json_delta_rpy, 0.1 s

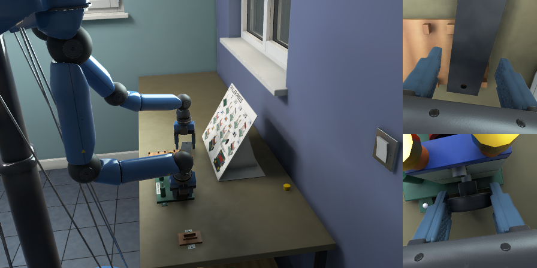R 410 -128 46, 16 46 -87, 95 -33 0, 49. L 592 230 49, 0 0 -100, 87 -49 0, 69. Base. Camera -77 -1279 868, 41 81 -42, 89 -46 -3

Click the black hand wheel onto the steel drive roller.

{"right": {"position": {"x": 0.2, "y": 0.4, "z": 0.1}, "rotation": {"roll": 0.1, "pitch": 0.4, "yaw": 0.0}, "grip": 0.64}, "left": {"position": {"x": 0.8, "y": -0.4, "z": -6.1}}}
